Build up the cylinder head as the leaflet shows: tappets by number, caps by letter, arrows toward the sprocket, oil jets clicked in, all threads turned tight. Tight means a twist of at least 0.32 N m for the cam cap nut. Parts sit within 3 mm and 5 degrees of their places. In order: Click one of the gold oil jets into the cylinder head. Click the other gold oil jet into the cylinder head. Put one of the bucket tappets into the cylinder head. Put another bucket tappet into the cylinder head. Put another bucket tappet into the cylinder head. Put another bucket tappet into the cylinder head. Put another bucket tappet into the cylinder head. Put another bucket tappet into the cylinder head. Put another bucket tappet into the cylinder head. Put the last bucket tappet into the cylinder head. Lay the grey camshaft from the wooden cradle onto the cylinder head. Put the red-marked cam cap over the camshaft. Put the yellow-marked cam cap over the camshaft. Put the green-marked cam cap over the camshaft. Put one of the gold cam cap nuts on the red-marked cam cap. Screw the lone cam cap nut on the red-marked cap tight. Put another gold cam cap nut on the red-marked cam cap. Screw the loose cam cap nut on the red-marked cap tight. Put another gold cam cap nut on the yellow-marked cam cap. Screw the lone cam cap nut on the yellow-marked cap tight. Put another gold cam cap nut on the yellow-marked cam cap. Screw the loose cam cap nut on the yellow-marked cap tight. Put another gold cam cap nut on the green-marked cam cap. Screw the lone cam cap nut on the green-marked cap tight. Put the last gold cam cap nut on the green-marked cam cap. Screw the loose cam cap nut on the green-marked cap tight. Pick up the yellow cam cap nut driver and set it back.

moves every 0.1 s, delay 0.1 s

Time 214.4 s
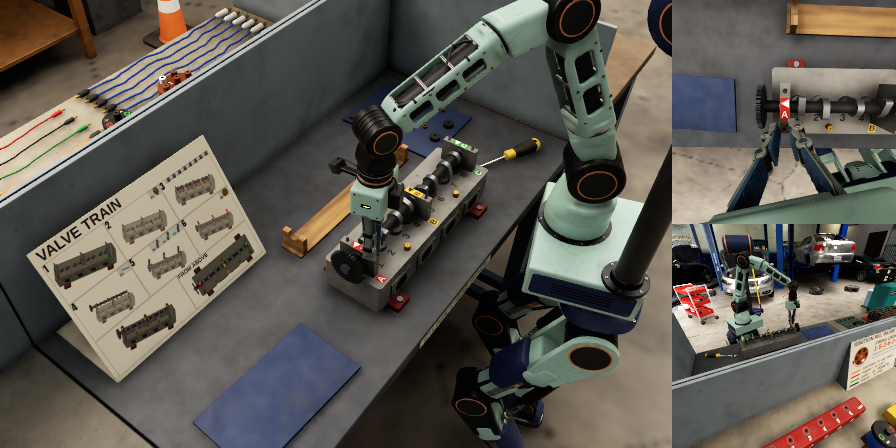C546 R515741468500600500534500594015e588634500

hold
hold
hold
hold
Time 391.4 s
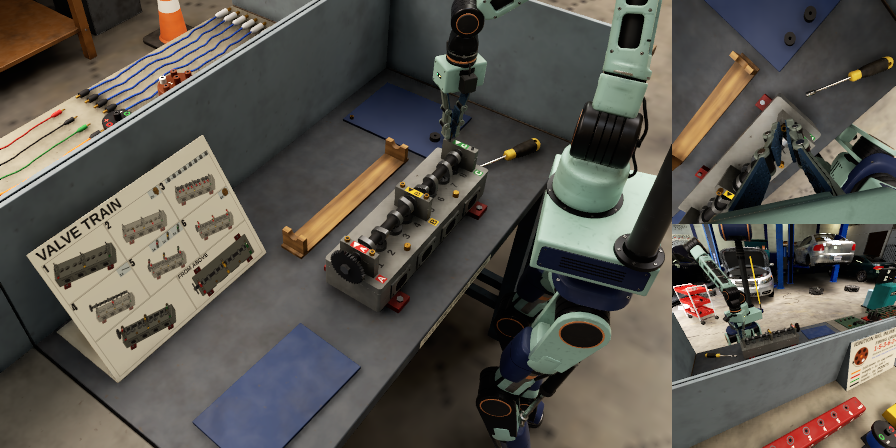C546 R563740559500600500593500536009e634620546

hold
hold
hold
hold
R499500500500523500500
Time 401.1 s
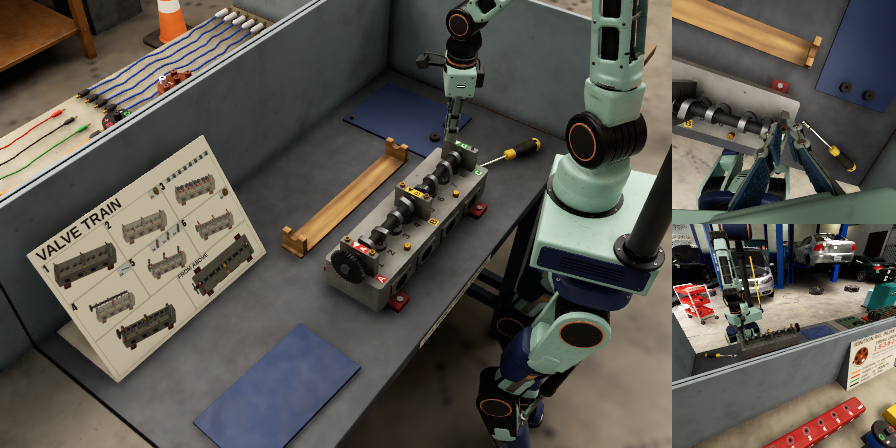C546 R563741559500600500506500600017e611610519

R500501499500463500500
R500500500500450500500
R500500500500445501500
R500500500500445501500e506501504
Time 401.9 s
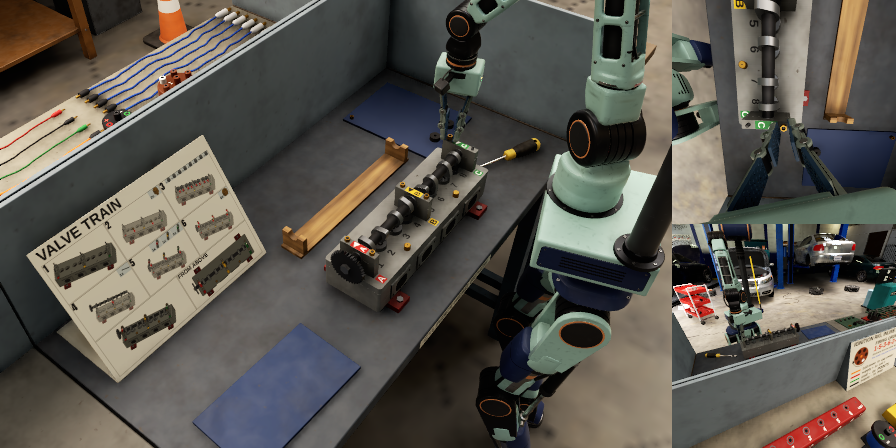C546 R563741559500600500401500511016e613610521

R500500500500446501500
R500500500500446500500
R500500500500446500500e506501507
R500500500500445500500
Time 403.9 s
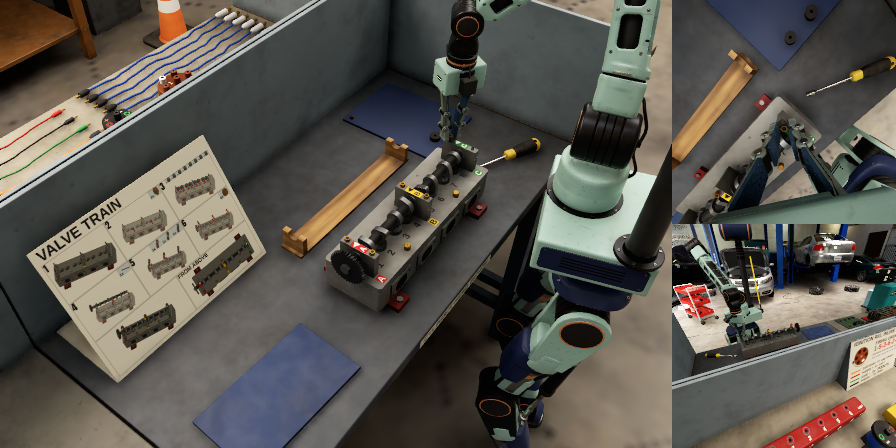C546 R563741559500600500593500537016e633620545

hold
R500501500
hold
hold
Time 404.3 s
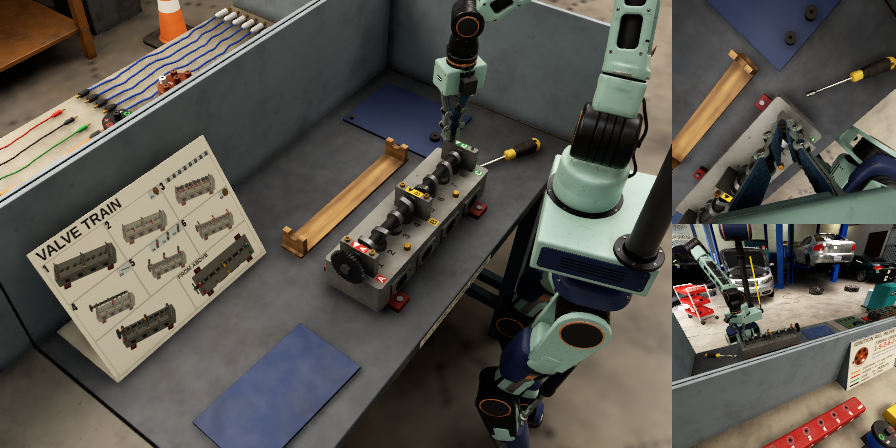C546 R563741559500600500593500537009e633620545

hold
R500501500500523500500
R500501500500547499500
R500501500500555499500
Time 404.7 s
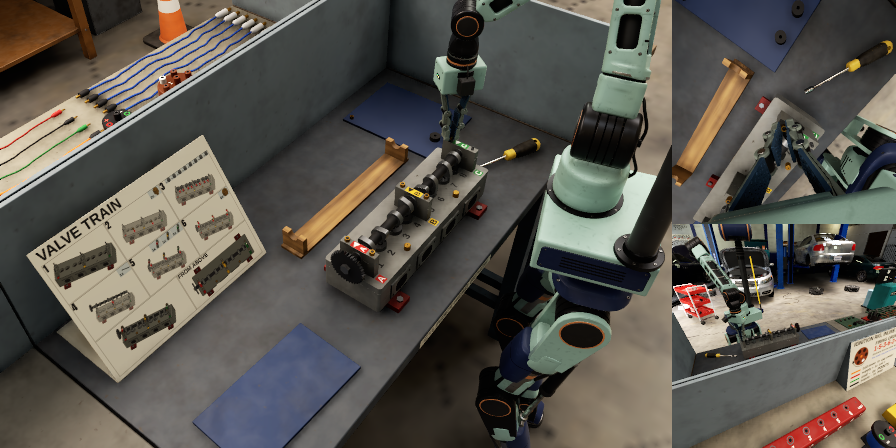C546 R563741559500600499600500492009e630617541

R500501500500554499500
R500501500501555499500e483491482
R500501500501555499500
R499501500500554499500
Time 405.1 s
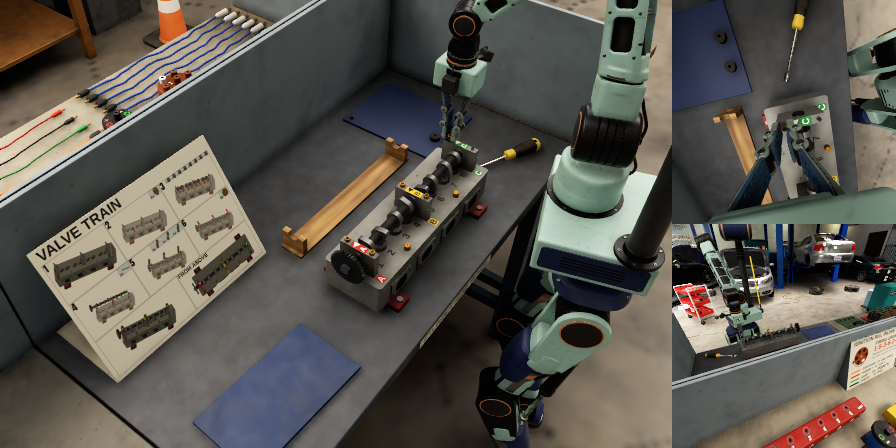C546 R563741559500600500569500428009e623613532

R499501500500555499500
R499501500500555499500
R499501500501554499500
R499501500501554499500e493498494
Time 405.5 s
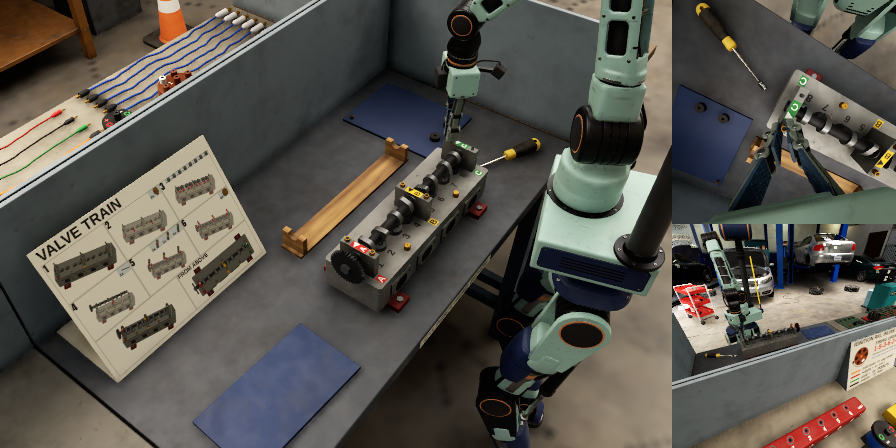C546 R563741559500600500492500400009e617611526

R499501500500554500500
R499501501500554500500
R499501501500555500500
R500501501500554499500
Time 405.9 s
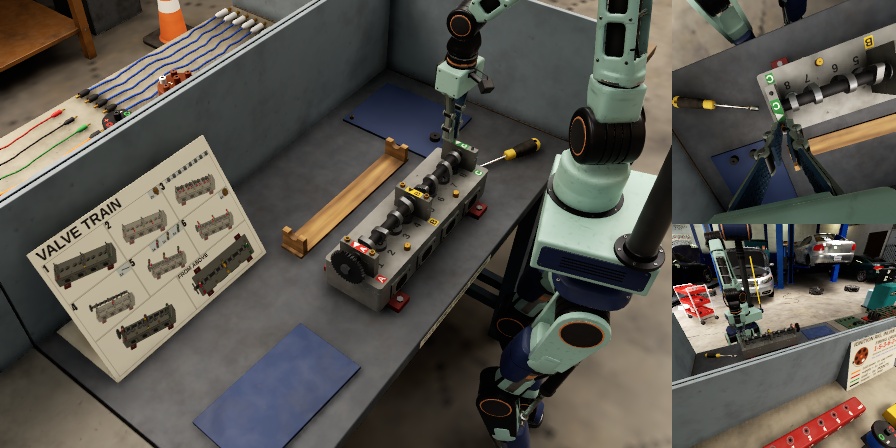C546 R563741559500600500421500438009e615610523

R500501501501556499500
R500501501501555499500
R500501501501555500500
R500501501500556500500e499500499
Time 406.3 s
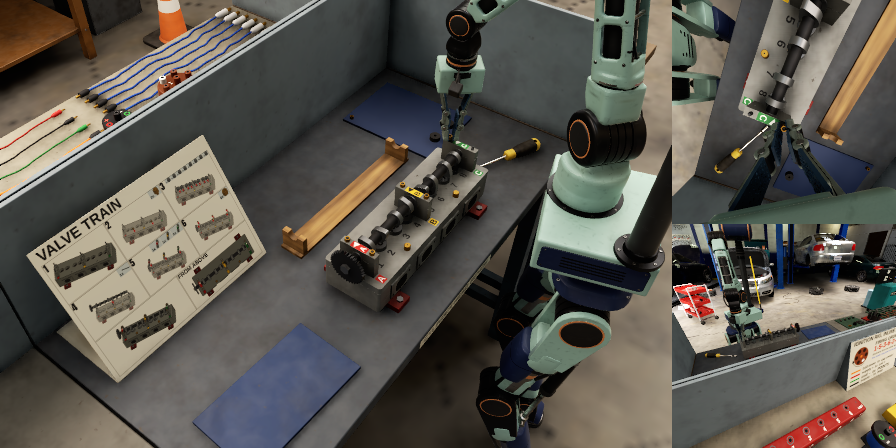C546 R563741559500600500401500517009e613610521

R500501501500555499500
R500501501500555499500
R501501501501555499500
R501501501501555499500
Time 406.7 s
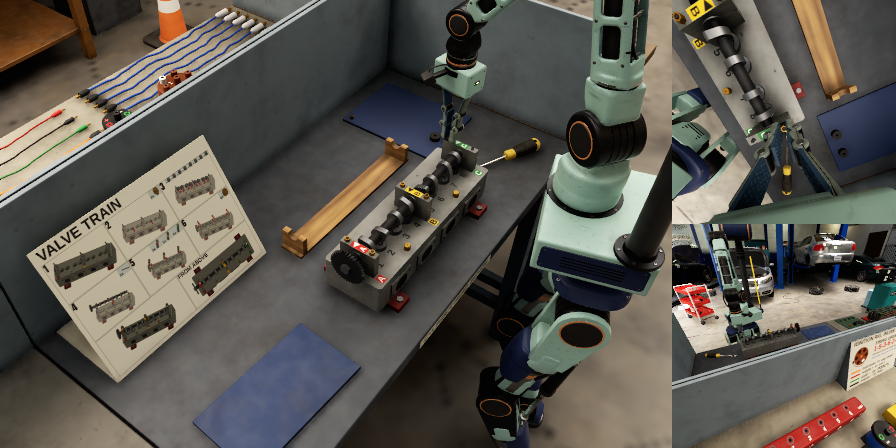C546 R562741559500600500448500585009e612610520

R501501501500554499500
R501501501500555499500
R501501500501549499510
R501501500501520499507
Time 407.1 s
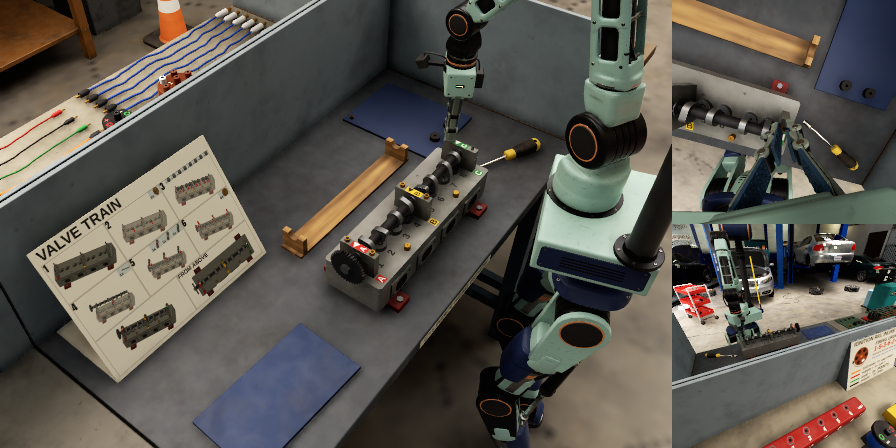C546 R563741559500600500524500597011e610610518

R500501500500487500500
R500500500500463500500e504501505
R500500500500451500500
R500500500499446500500
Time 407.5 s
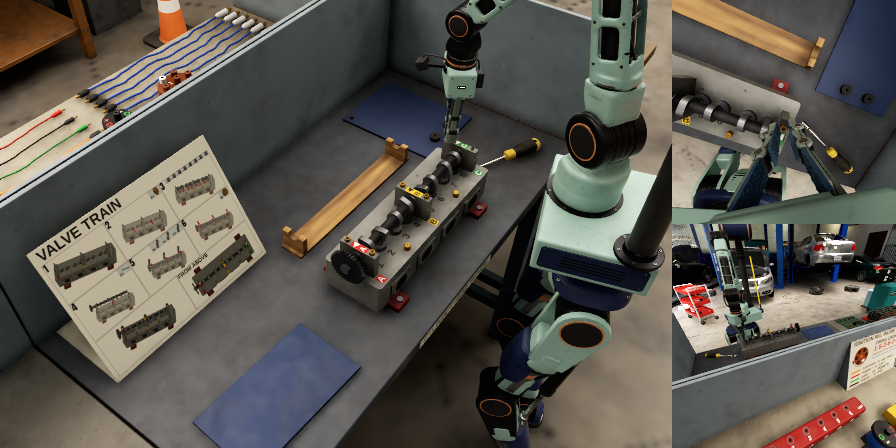C546 R563741559500600500470500595016e611610519

R500500500499444501500
R500500500500446501500
R500500500500446501500
R500500500500445500500
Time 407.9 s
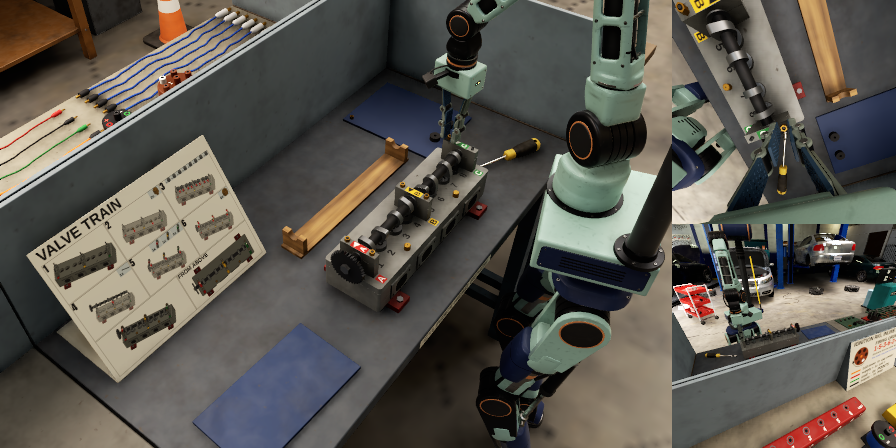C546 R563741559500600500414500551016e612610520

R500500500500445500500
R500500500500444501500e506501506
R500500500499446501500
R500500500499445500500
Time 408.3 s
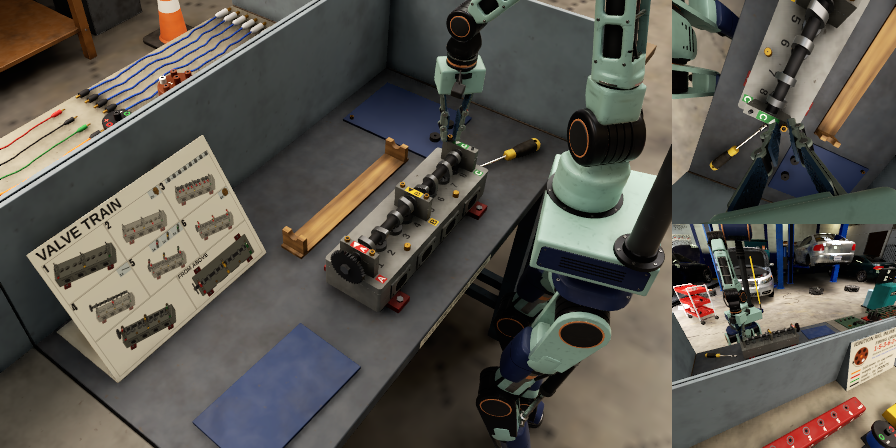C546 R563741559500600500408500460016e614610523

R499500500500445500500
R500500500500446501500
R501500500500446501500
R500500500500446500500e508502508
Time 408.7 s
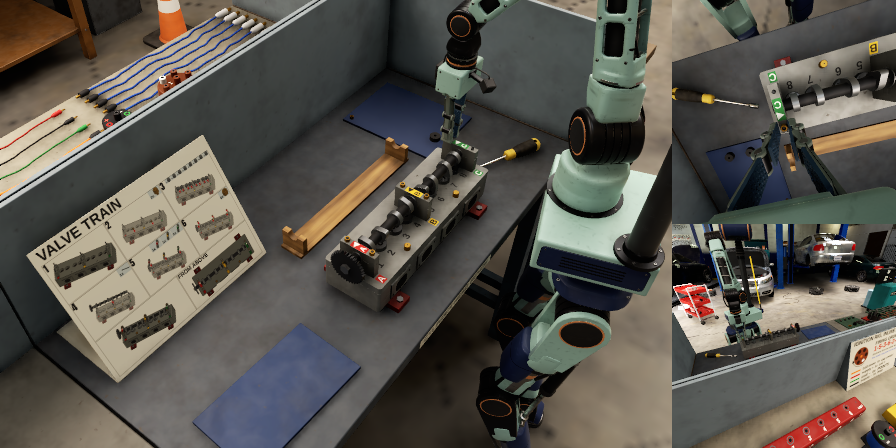C546 R563741559500600500458500409016e616611524

R499500500500444500500
R500500500500445500500
R500500500500445501500
R500500500499446501500e512504513
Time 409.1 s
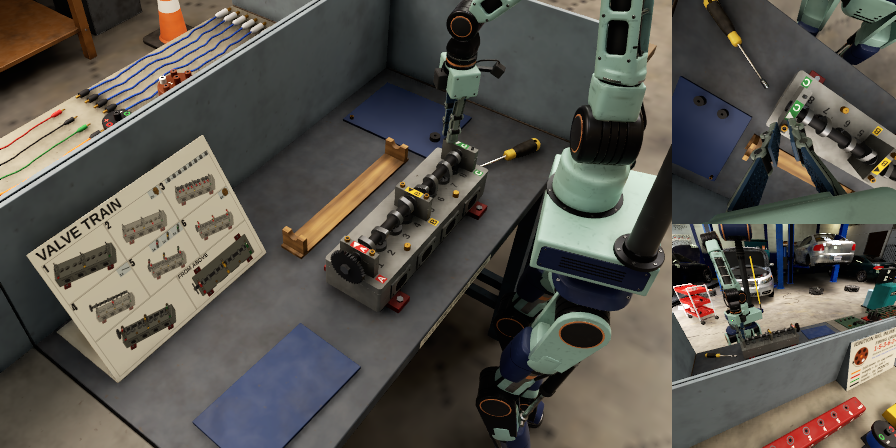C546 R563741559500600500540500408016e620612528

R500500500500445500500
R500500500500446500500
R500500499500446500500e516508519
R500500501500446501500
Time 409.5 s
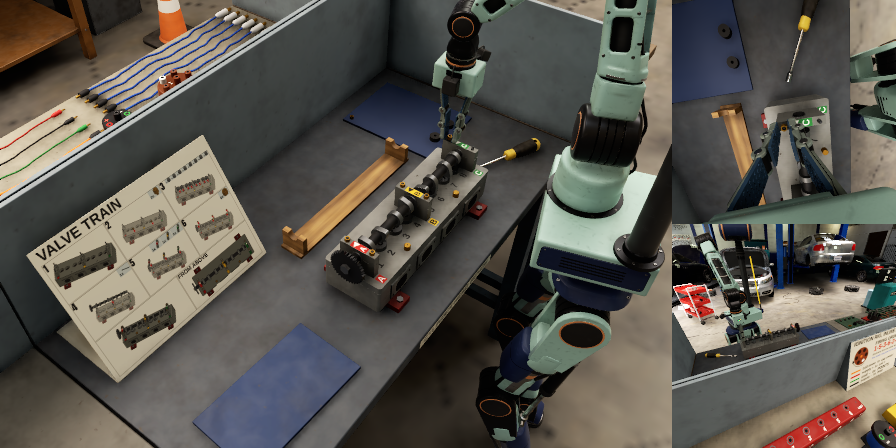C546 R562741559501600500595499468016e625615536

R501500501500449501500
R500500500500469500500
R500500499500489500500
R499500500
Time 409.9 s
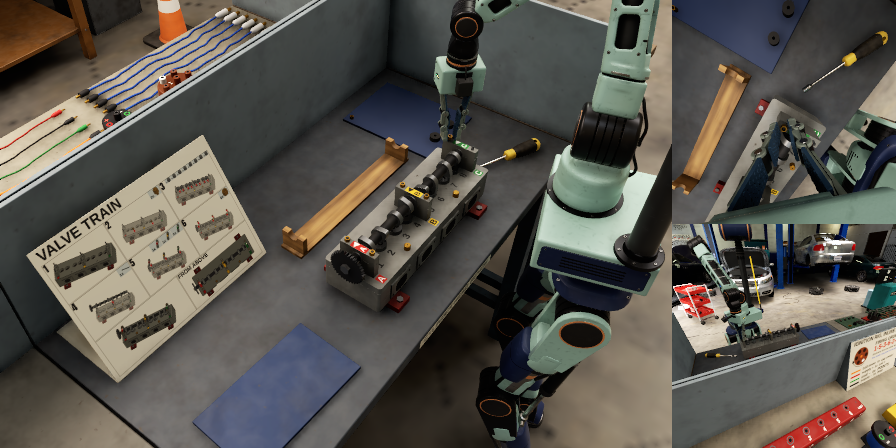C546 R563741559500600500598500517016e630618542

R500500500500501500484
R500501500
hold
hold
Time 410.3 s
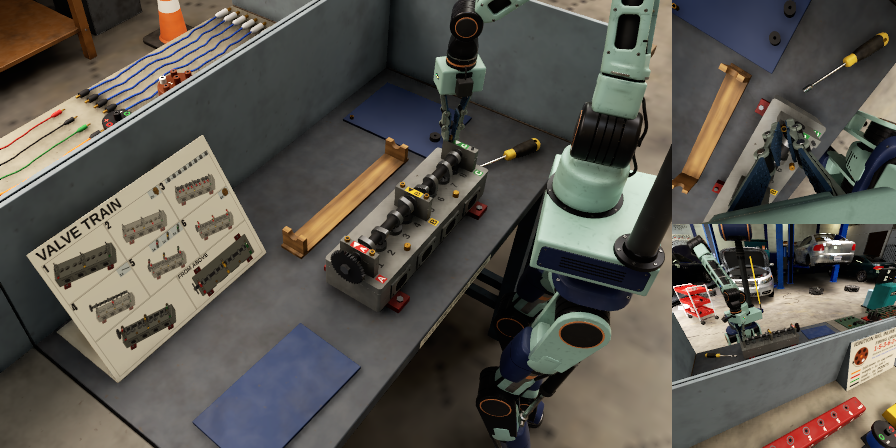C546 R563741559500600500599500517010e630618542

hold
hold
R500501500500523500500
R500501500500546500500
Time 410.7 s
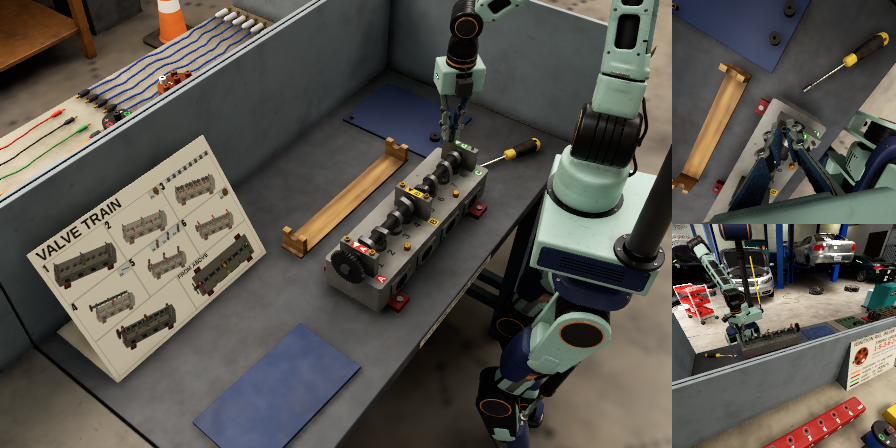C546 R563741559500600500600500503009e629617540

R500501500500554499500
R500501500500555499500
R500501500500555499500
R499501500500555499500e488495487
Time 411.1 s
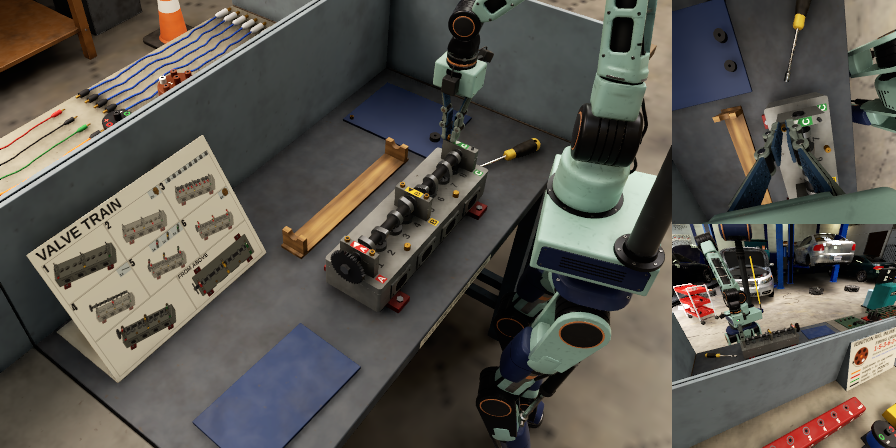C546 R563741559500600500569500427009e622613531

R499501500500554499500
R499501500500554499500
R499501500501555499500
R499501500501555499500e493498494
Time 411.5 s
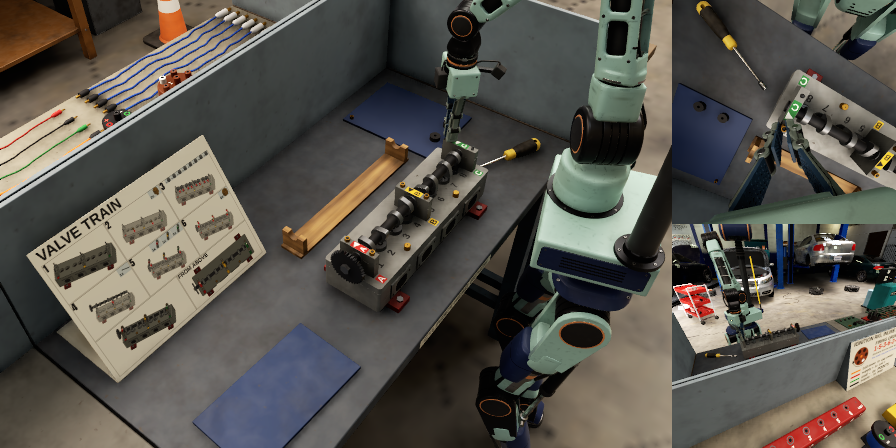C546 R563741559500600500493500400009e617611526

R499501500500555500500
R499501501500554500500
R499501501500555499500
R500501501500555499500
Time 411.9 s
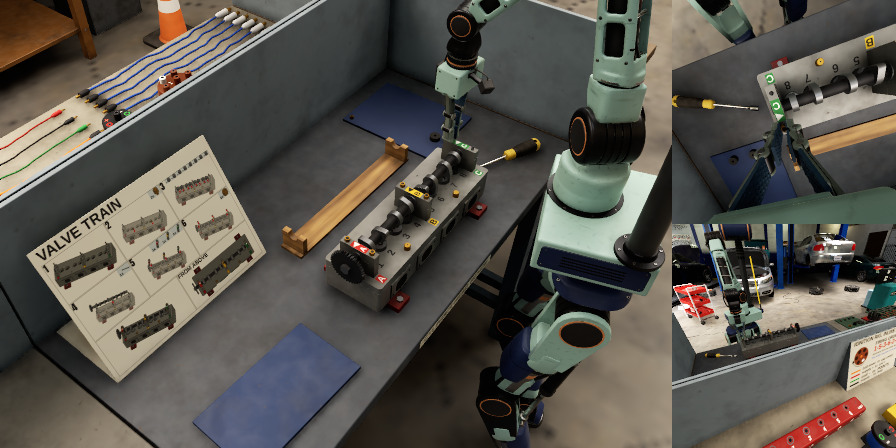C546 R563741559500600500421500438009e615610523

R500501501501555500500
R500501501501555500500
R500501501500555499500
R500501501500556499500e498500499
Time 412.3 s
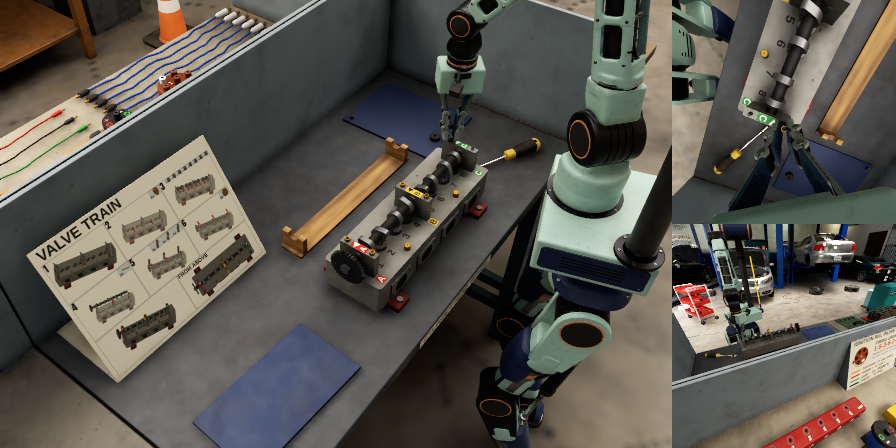C546 R563741559500600500401500517009e612610521

R500501501501556499500
R500501501501554499500
R501501501500555499500
R501501501500556500500
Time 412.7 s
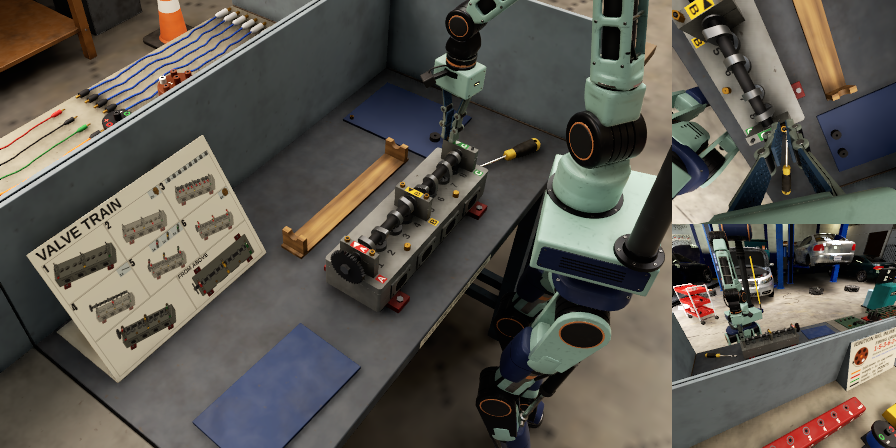C546 R562741559500600500448500585009e611610520

R501501501501555499500
R501501501501548499510
R501501500500520499507
R501501500500487500500
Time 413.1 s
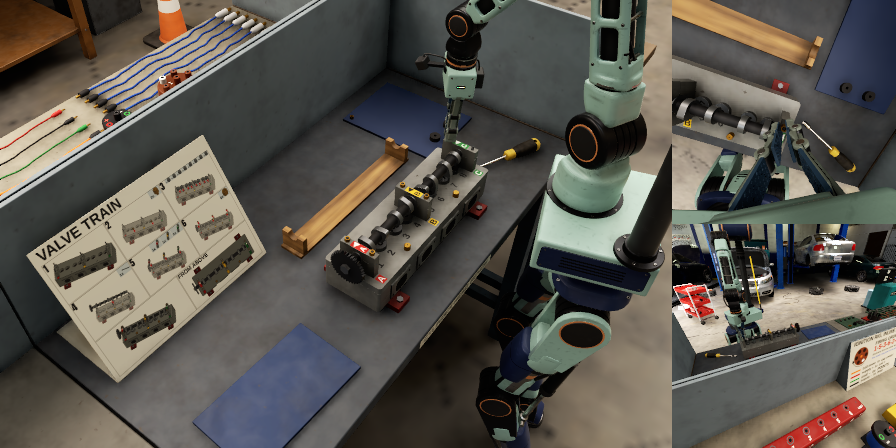C546 R563741559500600500506500600016e610610518

R500500500500463500500e504500504
R500500500500451500500
R500500500500446501500
R500500500500446501500
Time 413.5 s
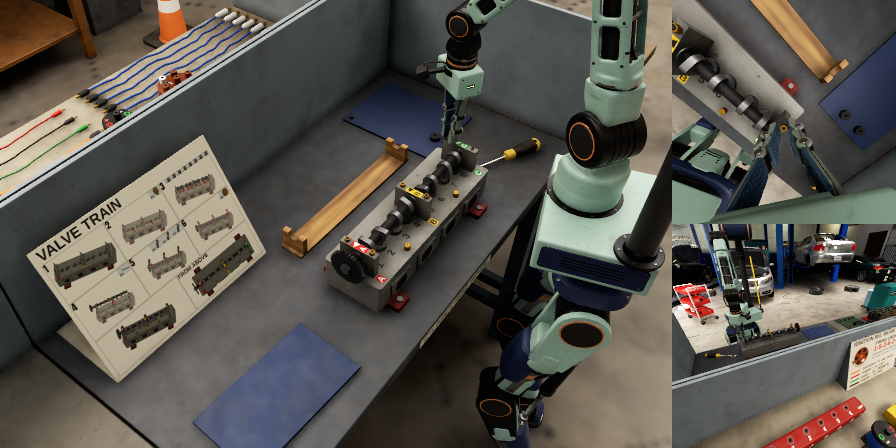C546 R563742559500600500434499575016e612610520

R500500500500446500500
R500500500499445500500
R500500500499445500500
R500500500500445501500e506501506
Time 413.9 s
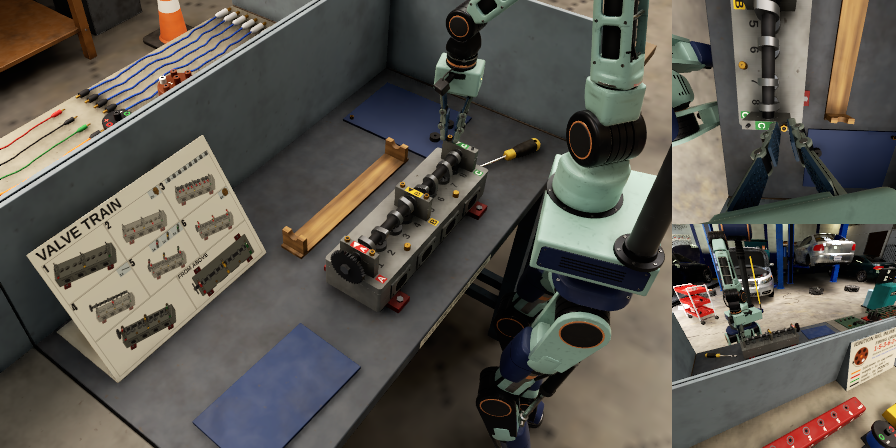C546 R563742559500600500401500511016e612610521

R499500500500445501500
R500500500500444501500
R500500500500446500500
R500500500500446500500
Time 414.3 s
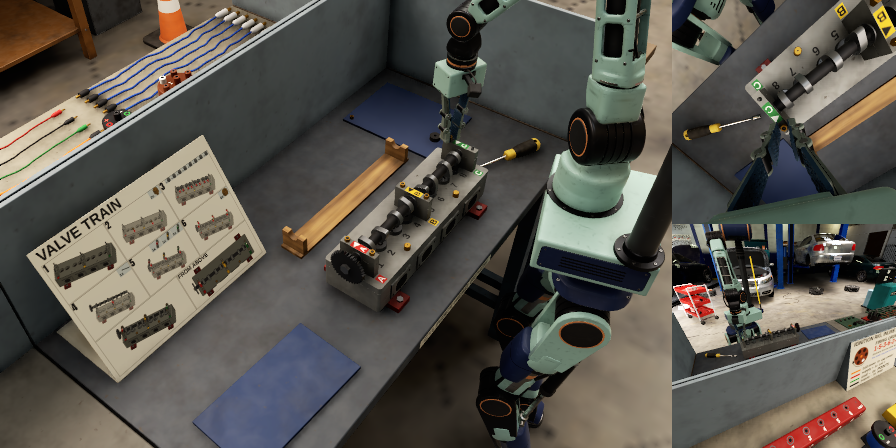C546 R563742559500600500425500434016e615610523

R500500500499446500500
R500500500499445501500e508502509
R500500500500444501500
R501500500500445500500
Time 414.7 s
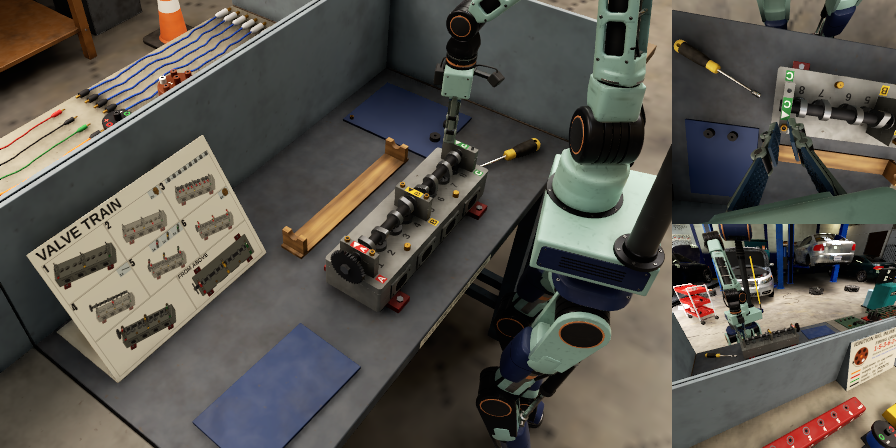C546 R563742559500600500509500400016e617611527

R500500500500445500500e510503511
R500500500500445501500
R500500500500445501500
R500500500500445500500
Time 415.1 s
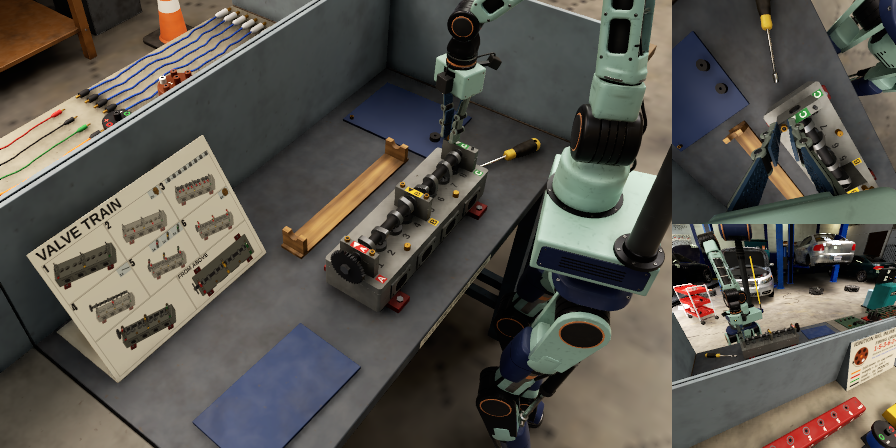C546 R563742559500600500573500432016e622613531

R500500500500445500500e516508519
R500500500500445501500
R500500500500445501500
R500500500500450500500
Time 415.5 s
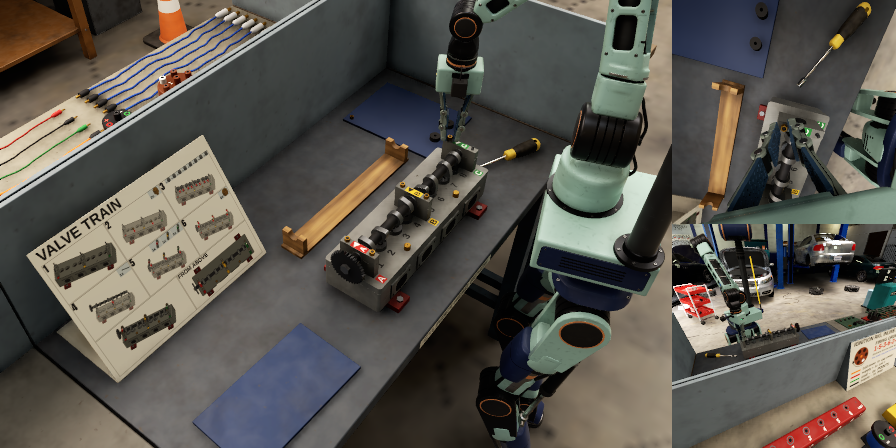C546 R563742559500600500599500510016e629617540

R500500501500469500500
hold
hold
R500500499500500500484
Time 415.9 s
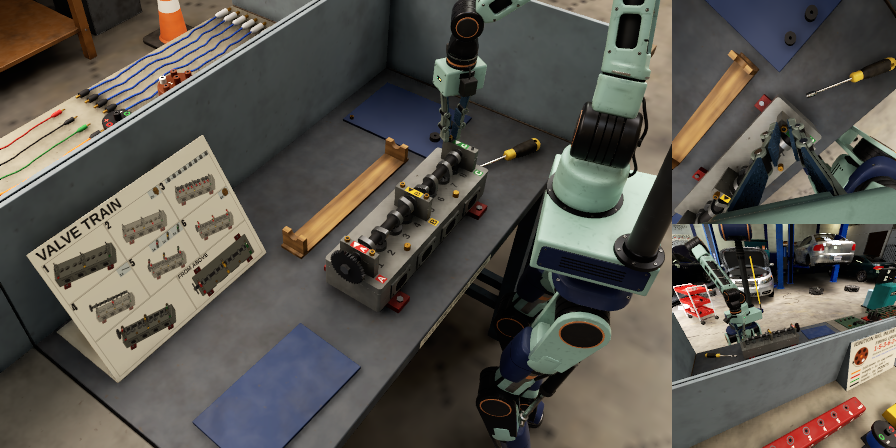C546 R563741559500600500593500537016e631619544

hold
R500501500
hold
hold
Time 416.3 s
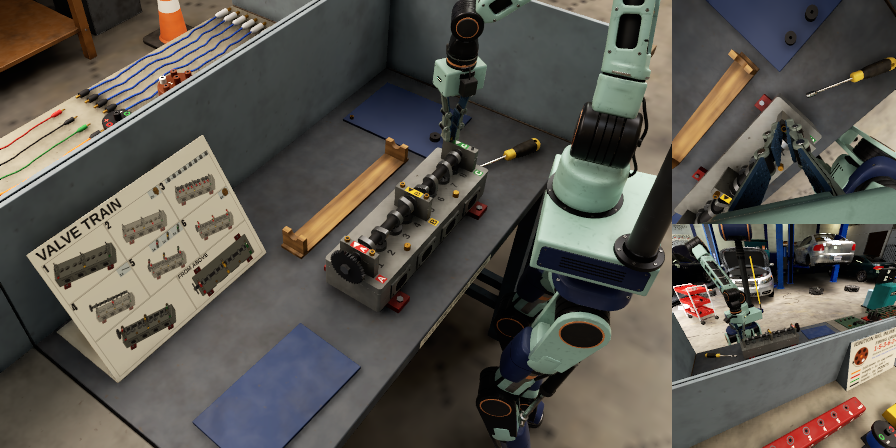C546 R563741559500600500593500537009e631619544

hold
R500501500500524500500
R500501500500547499500
R500501500500555499500
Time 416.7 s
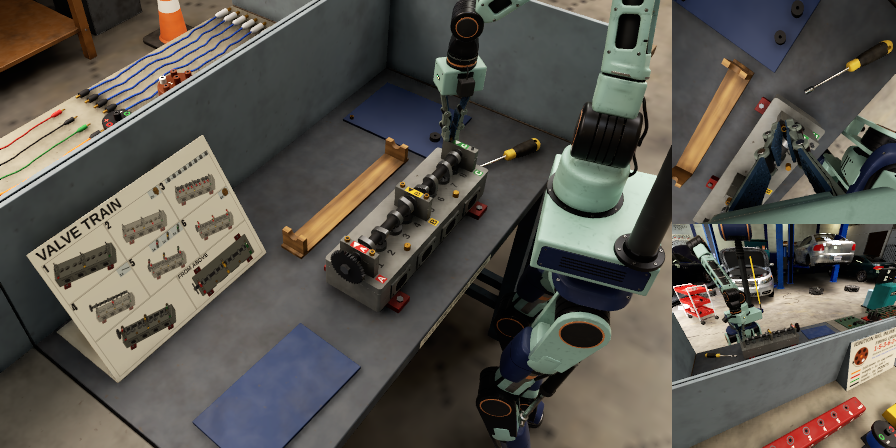C546 R563741559500600500600500503009e628616539

R500501500500554499500
R500501500500555499500
R500501500500555499500
R499501500501555499500e489496487
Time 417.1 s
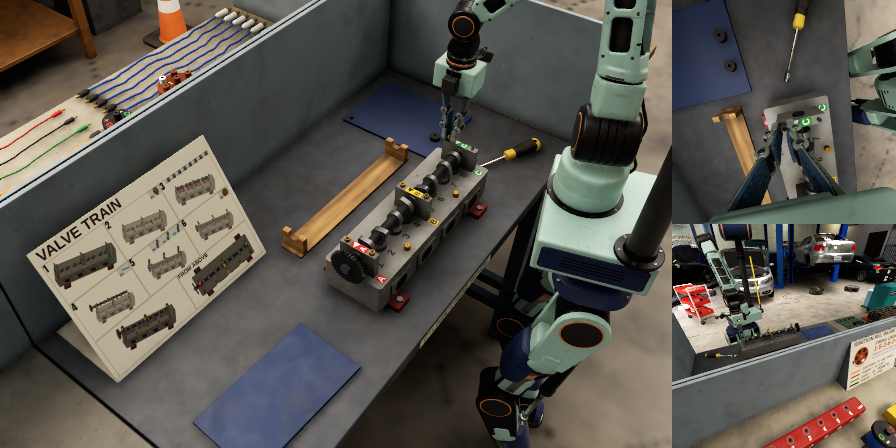C546 R563741559500600499569500427009e621612531

R499501500501554499500
R499501500500555499500
R499501500500555500500
R499501500500554500500
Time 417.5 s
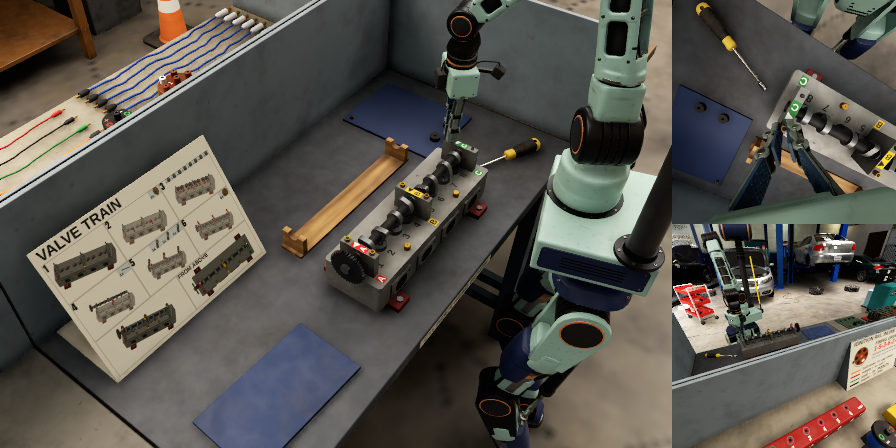C546 R563741559500600500492500400009e617611526

R499501500500554499500
R499501500500554499500e495499497
R499501501501555499500
R500501501501555499500
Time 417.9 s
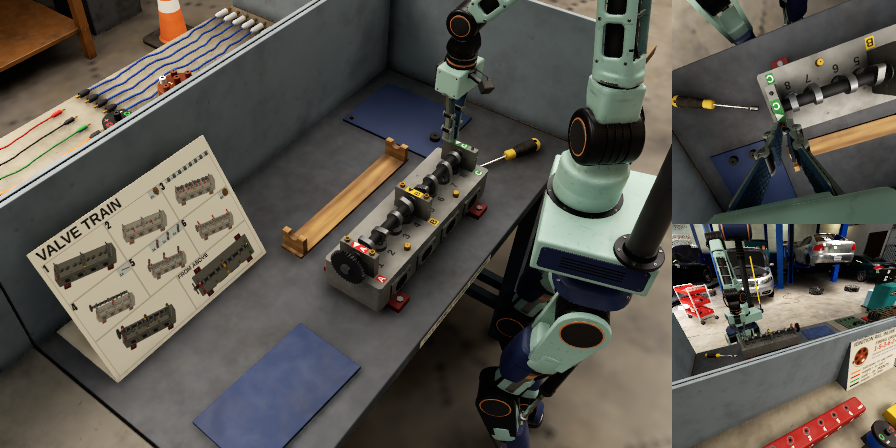C546 R563741559500600500421500439009e615611523

R500501501500554500500
R500501501500555500500
R500501501501555499500
R500501501501555499500
